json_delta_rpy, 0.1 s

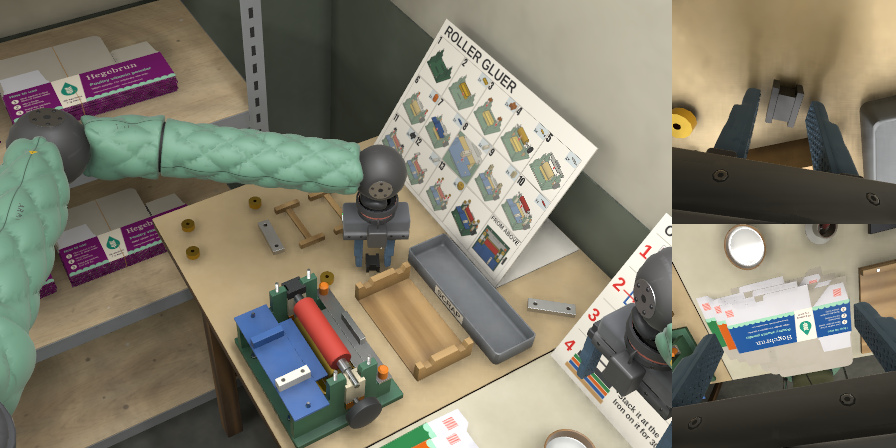R 752 2 303, 0 0 -100, 0 -100 0, 110. L 758 532 21, 0 0 -100, 88 -47 0, 40. Base. Camera 226 -247 1103, 35 59 -73, 87 -49 1

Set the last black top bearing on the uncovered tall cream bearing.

{"left": {"position": {"x": -0.6, "y": 0.1, "z": 0.0}, "grip": 0.00}}
